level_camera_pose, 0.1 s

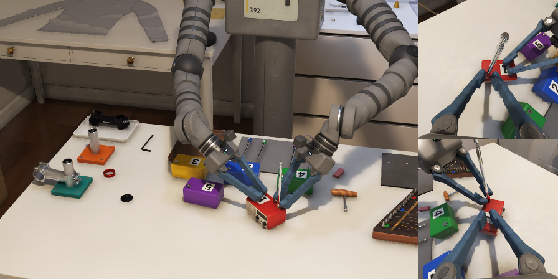R 98 934 1219, 69 56 -45, -55 0 -84, 9. L 158 931 1186, -59 76 -25, -39 0 92, 15. Camera 1002, -2 53 85, 100 4 0
R524733555569556455445500416009 L539733546441576475461500592015

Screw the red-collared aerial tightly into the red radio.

R524737555569557455445500416009 L535733544441577475461500592015
